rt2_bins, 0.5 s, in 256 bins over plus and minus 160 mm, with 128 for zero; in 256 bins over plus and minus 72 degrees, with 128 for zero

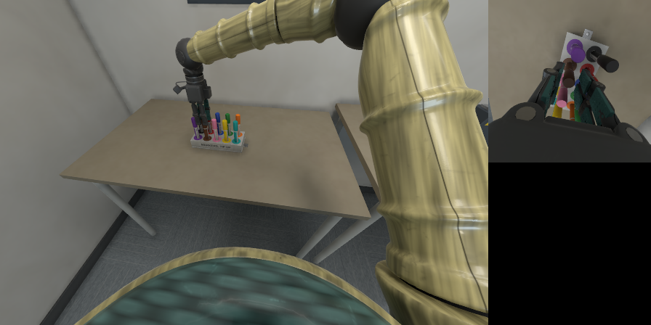R 711 272 148, -1 0 -100, 100 -1 -1, 30. Base. Camera 130 12 517, 68 10 -72, 14 -99 0

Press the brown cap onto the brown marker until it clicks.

0 101 118 216 128 128 128 54 128 128 128
